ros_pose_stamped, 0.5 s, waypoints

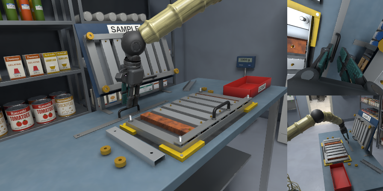R 978 -75 69, 25 -9 -96, 90 -34 27, 24. Base. Camera 577 499 295, 48 -83 -29, -87 -48 -8
pose: {position: {x: 0.9784, y: -0.0745, z: 0.0695}, orientation: {x: 0.816, y: 0.562, z: 0.079, w: 0.111}}
gripper: {position: 0.0243}
base: {forward: 0.0000, left: 0.0000, turn_left: 0.000}

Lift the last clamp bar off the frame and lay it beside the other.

pose: {position: {x: 0.7920, y: -0.0950, z: 0.1083}, orientation: {x: 0.816, y: 0.563, z: 0.077, w: 0.108}}
gripper: {position: 0.0295}
